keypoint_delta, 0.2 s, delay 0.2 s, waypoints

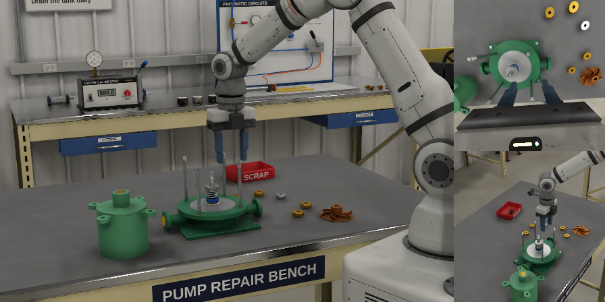R 4 372 1525, 0 100 0, 93 0 37, 52. Camera 544, -1 23 97, 100 2 0

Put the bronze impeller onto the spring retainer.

R609530511509500502495500494
